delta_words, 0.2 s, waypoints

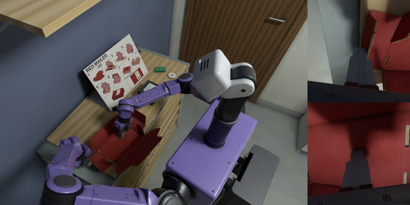R -161 1040 617, -19 96 -22, 58 29 76, 0. L -298 989 436, 10 99 13, 61 -16 78, 0. Base. Camera 1927, 2 77 64, 100 -2 0

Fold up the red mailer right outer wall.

R right 1 down 14 near 2 tipright 1 L down 22 away 3 tipaway 2 tipright 2 B500500500
